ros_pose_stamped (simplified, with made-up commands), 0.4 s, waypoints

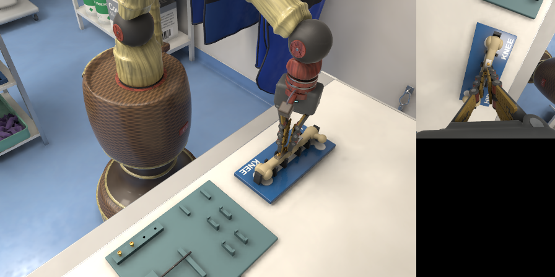R 628 -187 79, 0 -1 -100, -100 -3 0, 7. Base. Camera 757 -825 730, -34 61 -72, 88 48 0
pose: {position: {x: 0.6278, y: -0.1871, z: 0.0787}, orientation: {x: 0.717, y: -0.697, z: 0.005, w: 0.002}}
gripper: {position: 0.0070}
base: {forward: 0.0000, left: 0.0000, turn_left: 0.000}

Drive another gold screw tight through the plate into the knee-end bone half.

pose: {position: {x: 0.6335, y: -0.1896, z: 0.0790}, orientation: {x: 0.313, y: -0.950, z: 0.004, w: -0.001}}
gripper: {position: 0.0001}
base: {forward: -0.0002, left: 0.0000, turn_left: 0.000}
